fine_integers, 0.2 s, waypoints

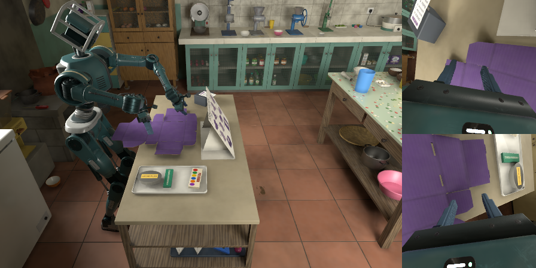R 380 -115 89, 35 -50 -79, 2 -84 54, 58. L 567 176 88, 34 52 -78, 1 -84 -55, 57. Base. Camera 734 -1469 980, -3 83 -55, 100 3 -1
38046,-11501,8873,25403,1596,4539,5821,56739,17631,8760,-25246,1186,-4450,5686,0,0,0

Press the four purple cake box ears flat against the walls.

38020,-13259,9577,27424,1203,4856,1821,52242,19408,9670,-27278,654,-4714,1686,8,-26,-5
